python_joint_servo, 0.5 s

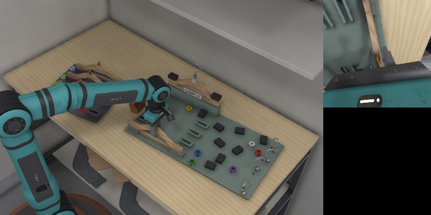R joints 32 -10 119 0 72 -114, 465 -247 81, 0 0 -100, -99 13 0, 34. Camera -612 -798 1376, 65 32 -69, 46 -89 3
arm.servo_j([0.550, -0.183, 2.069, 0.003, 1.253, -1.989])
arm.gripper.move(0.034)

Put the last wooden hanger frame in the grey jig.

arm.servo_j([0.549, -0.183, 2.073, 0.004, 1.249, -1.988])
arm.gripper.move(0.000)
